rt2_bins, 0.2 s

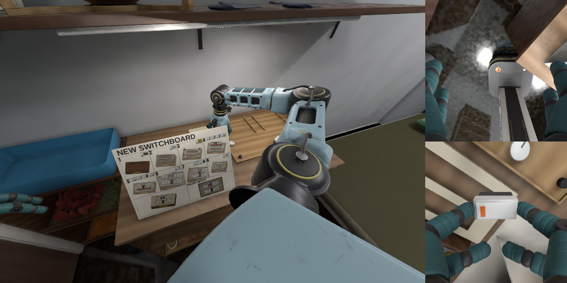R 385 -525 124, 0 0 -100, -100 2 0, 41, tips 19 -29 131, 19 28 131, -19 14 109, -19 -13 109. L 523 142 271, 0 0 -100, 0 -100 0, 112, tips 19 66 131, 19 -66 131, -19 -66 131, -19 66 131. Base. Head -54 46. Camera 100 -68 628, 40 -57 -72, -81 -58 0

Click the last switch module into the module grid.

0 164 151 130 128 127 108 195 128 128 128 128 128 128 128 128 128 128 128 128 128 128 128 128 128 128 0 128 128 128 128 128 128 128 128 128 128 128 128 128 128 128 128 128
